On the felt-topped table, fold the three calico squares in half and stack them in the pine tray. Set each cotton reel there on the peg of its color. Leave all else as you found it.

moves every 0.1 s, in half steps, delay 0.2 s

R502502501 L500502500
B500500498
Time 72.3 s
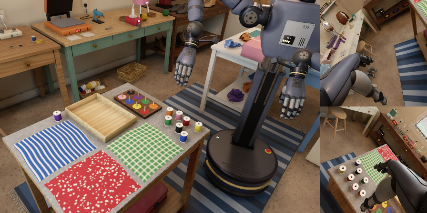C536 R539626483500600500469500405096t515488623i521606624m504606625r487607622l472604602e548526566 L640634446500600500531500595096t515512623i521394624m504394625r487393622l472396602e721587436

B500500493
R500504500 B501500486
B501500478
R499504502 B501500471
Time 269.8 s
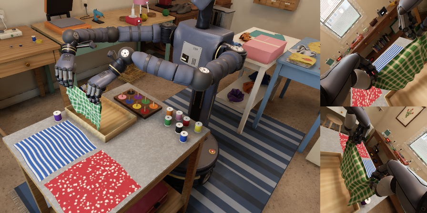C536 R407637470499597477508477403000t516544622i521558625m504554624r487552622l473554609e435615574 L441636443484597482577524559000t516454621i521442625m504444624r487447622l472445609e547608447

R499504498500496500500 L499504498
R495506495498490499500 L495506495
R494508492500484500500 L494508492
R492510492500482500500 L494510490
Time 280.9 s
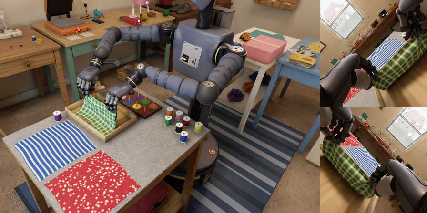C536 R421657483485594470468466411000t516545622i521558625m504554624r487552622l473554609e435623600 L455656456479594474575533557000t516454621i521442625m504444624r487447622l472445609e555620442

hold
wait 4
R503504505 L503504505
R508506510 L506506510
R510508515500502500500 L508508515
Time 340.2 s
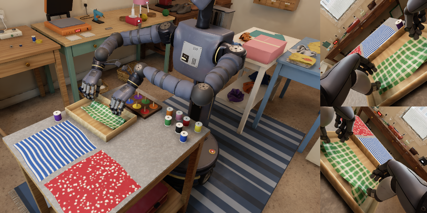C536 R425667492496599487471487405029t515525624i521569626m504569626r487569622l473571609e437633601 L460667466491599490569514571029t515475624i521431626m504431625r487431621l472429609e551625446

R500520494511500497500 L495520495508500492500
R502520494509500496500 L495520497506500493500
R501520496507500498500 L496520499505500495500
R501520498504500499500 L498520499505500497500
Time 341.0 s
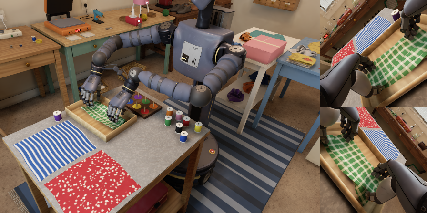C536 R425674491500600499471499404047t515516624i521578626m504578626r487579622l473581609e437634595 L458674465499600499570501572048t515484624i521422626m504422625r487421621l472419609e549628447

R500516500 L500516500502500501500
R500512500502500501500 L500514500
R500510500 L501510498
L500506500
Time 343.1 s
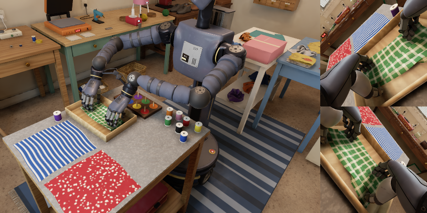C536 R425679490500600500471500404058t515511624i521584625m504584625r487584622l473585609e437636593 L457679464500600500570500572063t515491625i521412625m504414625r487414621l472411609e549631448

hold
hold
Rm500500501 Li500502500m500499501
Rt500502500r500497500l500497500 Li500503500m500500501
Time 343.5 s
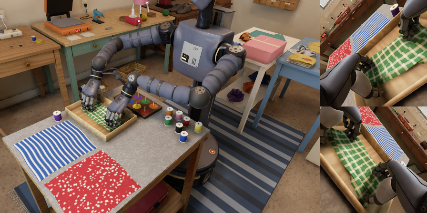C536 R425679490500600500471500404059t515510624i521584626m504584625r487584622l473585609e437636593 L457679464500600500570500572064t515492624i521413626m504412625r487414621l472411609e549631449

R498504499503500497500t500507500i500497500m500499500r500495500l500495500 L501506498503500497500
R499504498509500496500t500511499i500495499m500497499 L499504498506500493500i500501500m500501501
R497504495511500497500r500497500 L497504495508500492500e491484502
R496504493509500498500t500495500i500502500m500499500r500504500l500505500 L496504493508500494500i500499500
R494504492507500498500m500501501 L496506493505500495500m499501501
R494504492i500505501 L494506490
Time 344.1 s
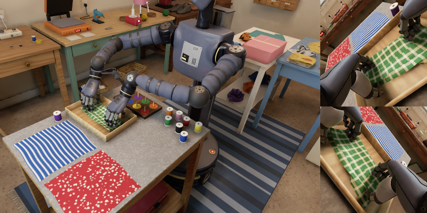C536 R425679489502600505471505405046t515519624i521580625m504582624r487579622l473581610e437635590 L457678463503600503570495572062t515492624i521415626m504414625r487414621l472411609e548629449

R492506490m500502501 L493508488
R491506489i500504500 L493508488
R491506489 L492508490m500496500
R492506490 L492508490m500495500
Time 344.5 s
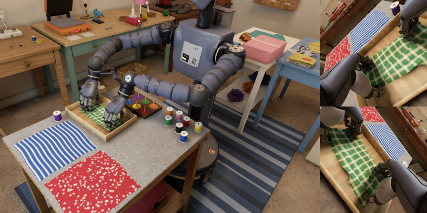C536 R424678488502600507471507405056t515511624i521582626m504582625r487583622l473586609e437635587 L456678462504600505570494571061t515492624i521414626m504417626r487414621l472411609e547629449

R494506490 L494508490
R496506493 L496508493m500495501
R495506495i501500500 L497508495
Rm500503500
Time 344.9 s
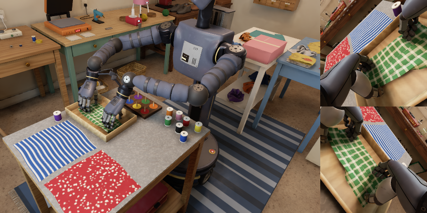C536 R423678486502600507471507405058t515511624i521585625m504582625r487583622l473586609e437635585 L454678460504600505570494572062t515492624i521415626m504415625r487414621l472411609e547629450

Ri500499500 L499508498
hold
Rm500502501
Li501499500
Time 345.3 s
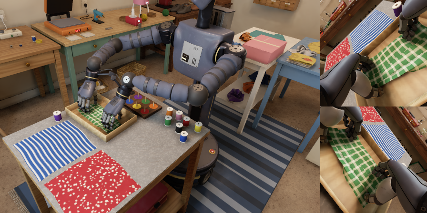C536 R422678486502600507471507405058t515511624i521584625m504583625r487583622l473586609e437635585 L454678460504600505569494572062t515492624i521414626m504415625r487414621l472411609e547629450

Ri500499500
R498508499500500500500 L499508498m500496500
R497508497 L497508495
R495508495 L495508495
R493508494500500500500 L493508494500500500500
R491508494 L492510492
R490508491498502499500e497490495 L492510492i499500500
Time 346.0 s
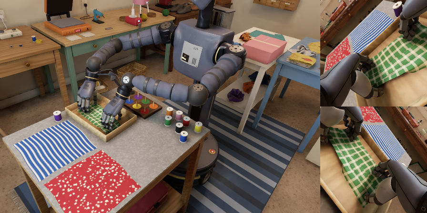C536 R422679485502600506471507405057t515511624i521583625m504582625r487583622l473586609e437635585 L454678459504600505569494572063t515492624i522414626m504413625r487414621l472411609e546629450

R490508491e498492493 L492508492500500500500i499500499m501498501
R490508491500500500500 L492510490
R492508492 L492508490498500499500m500499501
R492508492500500500500m499503501 L494508492i500500501
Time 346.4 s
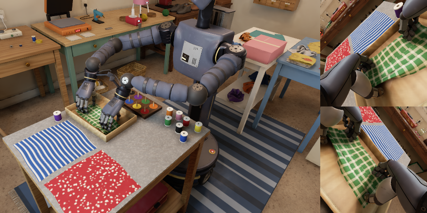C536 R420679484502600505470505405057t515511624i521583625m504582625r487583622l473586609e437635584 L452679458503600504570495572063t515492624i521414625m504413625r487414621l472411609e546629450

R493508494 L493508494
R495508495500500500500 L495508495
Rm500504501 L497508495m500497501
Lm500497501
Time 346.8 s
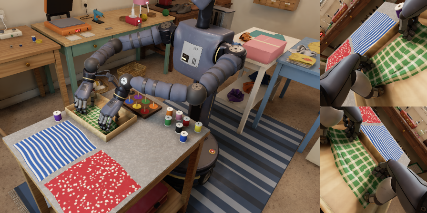C536 R419679482501600504470504405057t515511624i521583625m504582625r487583622l473586609e437635582 L451679456503600503570496572062t515492624i521414625m504415625r487414621l472411609e545629451

R496508499
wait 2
R498498499500500500500 L499502498502498501500
R498490499498500499500 L499492498
R496482499 L499484498499500502500m500497500
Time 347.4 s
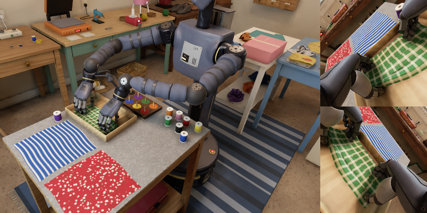C536 R419679482501600504470504405057t515511624i521583625m504583625r487583622l473586609e437635582 L451679456503600503570496572062t515492624i521415626m504415625r487414621l472411609e545629451

R498478501t500502500i500497500m500496499r500498500l500497500 L500480500t500498500i500503500m500503500r500503500l500502500
R500478500498500501500t500504500i500498500m500498499r500495500l500495500 L500482500498500501500t501495500i500501500m500502499r500504500l500505500
R499484496t500511499i500495500m500497499 L496484499t500497500i500502500m500503499l500501500
R498490493t500503500i500497500m500495500 L495490497t500496500i500504500m500505500r500503500l500503499
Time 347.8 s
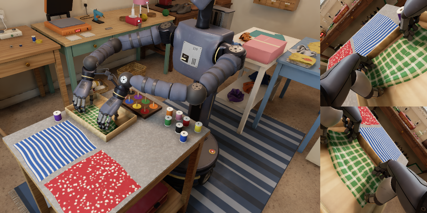C536 R418675482501600503470503405058t515511624i521582625m504585626r487583622l473585610e437634583 L450676456502600503569497572063t515492624i521415626m504412626r487414621l472412610e545627450

R498494493498500499500t500503500i500495500r500497500l500497500 L495494495499500502500t500496500m500505500r500505500l500503500
R497498495498500501500m500495500 L495498495i500504500m500505500
R499500496498500501500t500503500i500495500m500495500r500495500l500496500 L497498497498500501500t500496500i500505500m500505500r500505500l500505500
R499502496t500503500m500495500l500497500 L497500497498500501500t500496500i500505500m500505500r500504500l500504500
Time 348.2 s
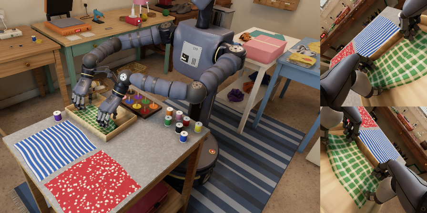C536 R418672481501600502470502404046t515517624i521578625m504579625r487578622l473580609e436633582 L449673455501600502569498572053t515487625i521419626m504418626r487419621l472417609e545626451

R497502495498500499500t500502500i500499500m500499500r500495500l500495500 L495502497t500496500i500506500m500505500r500505500l500504500
R497502495498500501500t500509499i500495500m500498500 L495504495499500502500t500496500i500505500m500505500r500504500l500504500
R497504495498500501500t500503500m500495500r500495500l500497500 L495504495498500501500t500496500i500506500m500505500r500505500l500504500
R499504496t500503500i500495500m500495500r500497500l499496500 L497504495498500501500t500496500m500505500r500504500l500504500
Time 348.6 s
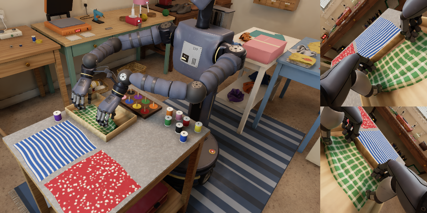C536 R417672480500600500470500404039t515520624i521573625m504574625r487573622l473576609e437633582 L448672454500600500569499572042t515482625i521425626m504424625r487425621l472422609e544626451

R497504495498500499500t500502501i500495500m500495500r500495500l499496500 L495504497t500496500i500506500m500505500r500505500l500504500
R497504495m500495500l500496500 L495504497499500502500t500495500m500505500r500504500l501505500
R499504496498500501500t500503500i500495500m500495500r500495500l500495500 L495504497t500495500i500506500m500505500r500505500l501505500
R499504496t500505500i500497500m500495500 L497506497498500501500t500495500m500505500r500504500l500505500
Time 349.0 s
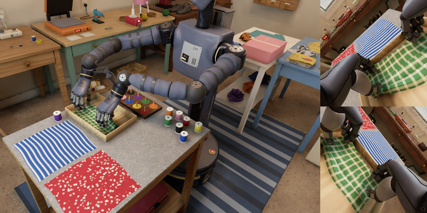C536 R416672479500600499470499404028t515525624i521567625m504569625r487568622l472570609e437633581 L447673453499600499569501572031t515477625i521432626m504430625r487431621l472427609e544626451

R497506495498500501500t500506499m500499500r500496500l500495500 L497506497498500501500t500495500i500505500m500505500r500505500l500505500
R497510495t501513497i500494498m500498499 L497508497t500495500m500505500r500504500l500505500
R499512496t499502500i500499500m500499500 L495510495t500495500l500504500
R501514496t500505498i500497499m500497499 L497514497t500494498i500504498m500502499
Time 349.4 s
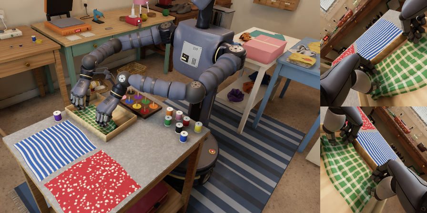C536 R416673478499600497471497404017t516531624i521562625m504564625r487562622l472564610e437634581 L446673452498600498569503572018t515471625i521439626m504437626r487437622l472434610e544627452

R501518498t499497502i500501501m500498501 L500518500t499498500i501500500m500501500e502496499
R500518500t500503500i500499500m500499500 L502520501
R500518500t501510497i499495498m500498499 L501518498
R500516500t500502500i500499500m500499500 L500516500
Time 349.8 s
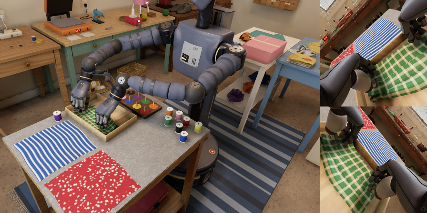C536 R416676477499600497471497404010t516536623i521560625m504562625r487561622l473563610e437635580 L446676452498600498569503572009t515465624i521442625m504440625r487439621l472437610e543627452

R500516500t499495501i500502501 L500514500
R500512500 L500512500
R500508500 L500510500t501500500
hold
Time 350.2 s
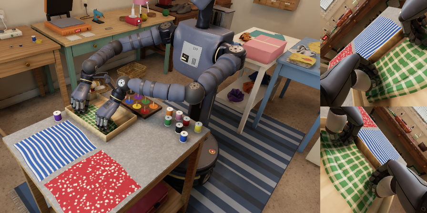C536 R416679477499600497471497404006t515538623i521559625m504561625r487561622l473563610e438636580 L446679452498600498569503572011t514466625i521440626m504440625r487439621l472437610e543628452

Rt500498501
hold
Rt500497501
hold
Rt501494501i500502500m500502500r500502500l500502500 Lt502503500i500498500m500498500r500498500l500498500
R499506502 L502510501
R501506504t501492501i500504500m500503500r500503500l500503500 L503512503t502505500i500497500m500496500r500497500l500497500
R500506506502500499500t500492501 Lt502506500
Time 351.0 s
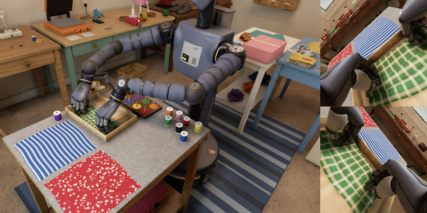C536 R416679477499600497471497404012t515534624i521561625m504561625r487561622l473563610e438637580 L446679452498600498569503572012t514466624i522439626m504440625r487439621l472437610e543629453

R500508506t500491500i500504500m500503500r500503500l500503500 L503510503t502509501i499496500m500496500r500497500l500497500
R501508504t500492500m500503500r500503500l500503500 L503510503t501509501l500497500
R501508504t500492500i500503500m500504500r500504500l500504500 L505510503t501511501i499494500m500496500r500496500l500496500
R500506506t500492500i500503500r500503500 L505510503t500511501
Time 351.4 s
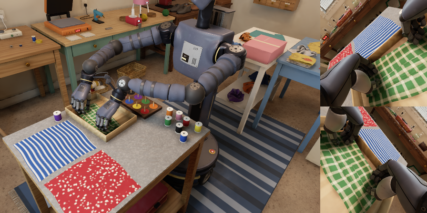C536 R416679478499600498471498404022t516528624i521565625m504565625r487565622l473567610e438637581 L446679452498600498569503572018t516469623i521436626m504435625r487435621l472433610e544629452

R500506506t499491500i500504500m500504500r500504500l500504500 L505510503t500513501i500493499m500496500r500496500l500496500
R501506504 L503510505501500498500i501497500
R501506504t499492500i500504500m500505500r500504500l500504500 L503510505t499512501i501497500m500496500r500497500l500497500
R500506506502500499500 L505510505502500499500t498510501i500499500
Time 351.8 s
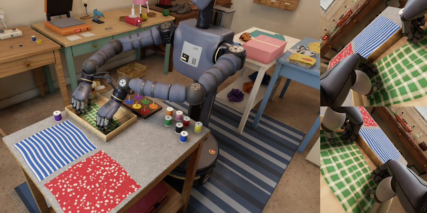C536 R416679479500600498471498404032t516522624i521569625m504568625r487569622l473571610e438637582 L447679453498600498569503572028t517475623i520431625m504432625r487431621l472429610e544629452

R500506506t499492500i500504500m500504500r500504500l500504500 Lt498511501i500498500m500497500r500496500l500497500
R501506504t498494501i500504500 L505512503t497509501r500497500
R501506504t498493500i500506500m500504500r500504500l500504500 Lt497510501i500496500m500496500r500496500l500496500
R500506506i500506500m500504500 L505512503
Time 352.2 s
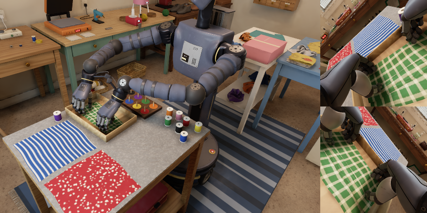C536 R417679480500600499471499404041t516516624i521572625m504573625r487573622l473575610e438636582 L447679454498600499569502572038t517481624i521428625m504428625r487428622l472426610e544629452

R498506506t498492500i500506500m500505500r500504500l500504500 L505512503501500498500t497509500i500496500m500496500r500497500l501496500
R498506506502500501500i500503500m500503500 L506512502t497508500i500498500
R498506506t498492500i500503500m500504500r500505500l500504500 L506512502t497508500i500497500m500497500r500497500l500496500
R498506506m500502500 L506512502r500497500
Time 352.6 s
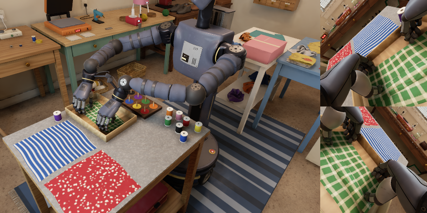C536 R417679481500600499471499404051t516513624i521579625m504578625r487578622l473580610e437637583 L448679454499600500569501572047t516486624i521424625m504424625r487424622l472422610e544629452

R500506506t498493500i500503500m500504500r500504500l500504500 L505512503t497507500i500496500m500496500r500496500l500497500
R500504506t497494500 L505512503
R498504506t497493500i500504500m500504500r500504500l500503500 L506512502t497507500i500496500m500496500r500496500l500497500
R499506504l500503500 L506512502
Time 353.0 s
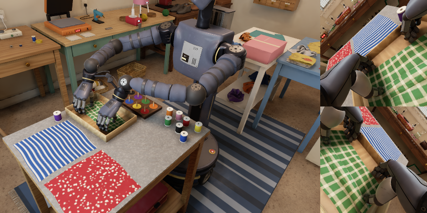C536 R418679482500600500470500404059t516508624i521582625m504582625r487583622l473584610e437636584 L449679455499600500569501572054t516490625i521421625m504421625r487420622l472418610e545629451

R501506504t498494499i500504500m500504500r500504500 L506512502t497506499i500497500m500497500r500496500l500496500
R500504506l500503499 L506512502
R500504506t498494499i500504500m500504500r500504500l500504499 L506510502t497506499i500497500m500496500r500497500l500497499
R499504504t498496500m500503500 L505510503m500497500
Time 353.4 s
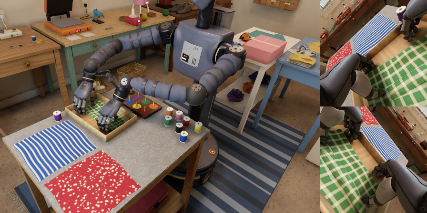C536 R418679483500600500470500404068t515503624i521586625m504586625r487587622l473589609e437636585 L449679456499600500569500572062t515494625i521417625m504417625r487416622l472414610e545629451

R501504504t499498500m500503500 L505510503t498502500
Rt499501500
Rt500502500 Lt500499500
Rt500502501 Lt500499500
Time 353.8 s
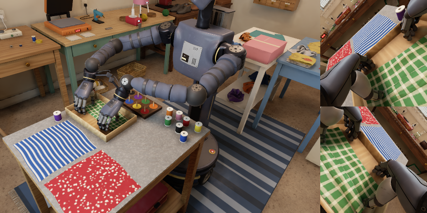C536 R418679484500600500470500404077t513498624i521590625m504590625r487590622l473592608e437636586 L450679457499600500569501572069t513498624i521414625m504413625r487413622l472411609e546630451

Rt501503501 Lt500498500
Rt501503501 Lt501497501
Rt501504500m500499500 Lt501497501
Rt501504500 Lt501496501
R499504498t502504500 L502508499
R499496498 L501502498498500499500t502496500
R501488498 L501494498t502496500
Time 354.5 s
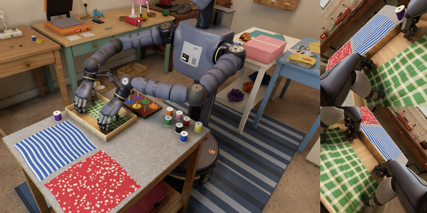C536 R418679485500600500471500404073t514502624i521590625m504591625r487590622l473593608e437636587 L450679457499600500569500572067t513496624i521414625m504413625r487413622l472411609e546630451

R500482500 L501486498t501496500
R499480502t500503500i500497500m500497500r500497500l500497501e494480500 L500480500500500500500t500496500i500502500m500503500r500502500l500503500
R503482503500502500500t500506500i500496500m500498500r500494500l500494501 L501482502501502498500t500495500i500504500m500502500r500507500l500507500
R506486502502502499500t499503500i500496500m500497500r500498500 L503486505t500498500m500503500r500503500l500504500
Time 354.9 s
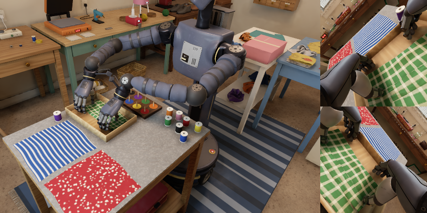C536 R418677484500600500471500404071t515505624i521590625m504591625r487590622l473593608e437636587 L450678456500600499569500572063t515492625i521414625m504413625r487413622l472411609e546629451

R506490502502502499500t500503500r500497500 L505490505501502498500t500497500m500501500r500505500l500504500
R508492502502504499500t500509500i500494500m500496500r500495500l500497500 L505494505502504499500t500490499i500506500m500503500
R509498505t500504500i500495500m500495500r500496500l500497500 L505496505t500497500i500504500m500505500
R507500504502504501500t500504500i500495500m500495500r500495500l500495500 L505498505502502499500t500497500i500505500m500505500r500504500l500504500
